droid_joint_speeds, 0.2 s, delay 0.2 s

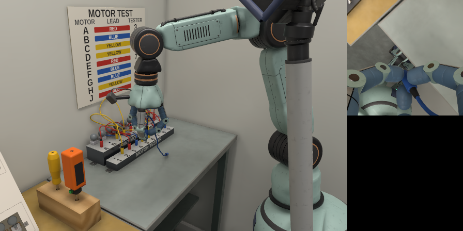R joints -47 4 90 -8 77 117, 314 305 251, 0 1 -100, 36 -93 -1, 8, tips 0 -10 141, 12 5 133, -12 6 132. Torso joints 136. Base. Camera -106 853 587, 48 -79 -37, -85 -53 3

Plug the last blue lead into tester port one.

[0.08, 0.04, -0.04, -0.04, 0.02, -0.22, 1.00, 0.000, 0.000, 0.000, 0.000, 0.000, 0.000, 0.000, 0.000, 0.000, 0.000, 0.000, 0.000, 0.00]
